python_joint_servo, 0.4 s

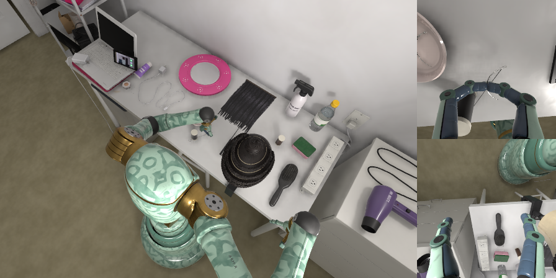R joints 63 130 -59 132 109 -80 -84, 173 -392 241, 0 0 -100, 0 100 0, 83, tips 0 -50 96, 0 49 97. L joints 40 25 -46 102 41 -105 128, 386 90 33, 3 -1 -100, -18 -98 0, 0, tips 0 5 84, 0 -4 84. Torso joints 328. Camera -62 -223 1058, 37 25 -89, 62 -79 4
right.servo_j([1.098, 2.271, -1.026, 2.301, 1.895, -1.394, -1.468])
right.gripper.move(0.083)
right.move_thumb(0.000, -0.050, 0.096)
right.move_index(0.000, 0.049, 0.097)
left.servo_j([0.698, 0.439, -0.802, 1.774, 0.723, -1.832, 2.237])
left.gripper.move(0.000)
left.move_thumb(0.000, 0.005, 0.084)
left.move_index(0.000, -0.004, 0.084)
torso.move(0.328)

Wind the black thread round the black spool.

right.servo_j([1.097, 2.270, -1.030, 2.301, 1.892, -1.391, -1.468])
left.servo_j([0.650, 0.648, -0.702, 1.783, 0.825, -1.749, 2.085])
left.move_thumb(0.000, 0.002, 0.082)
left.move_index(0.000, 0.001, 0.082)
torso.move(0.329)
